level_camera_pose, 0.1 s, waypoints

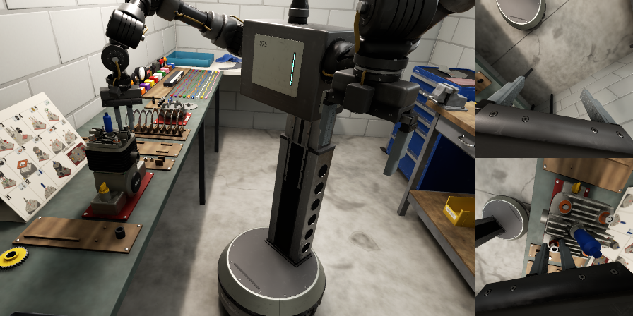R -331 376 853, 0 100 0, -92 0 -40, 21. L 203 216 427, 0 100 0, 63 0 -78, 110. Base. Camera 1442, 2 49 87, 100 -5 0
R417594463500600500408500460021 L551554357500600500563500422110 B500500500

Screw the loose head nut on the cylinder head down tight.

R417594463500600500428500431021
